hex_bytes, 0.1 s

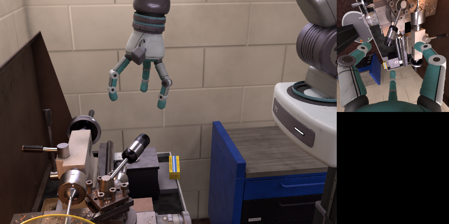R -57 246 656, -15 99 -3, -81 -11 58, 91, tips 0 -52 123, 45 26 123, -45 26 123. Camera 716, 0 39 92, 100 0 0

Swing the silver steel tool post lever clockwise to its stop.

done
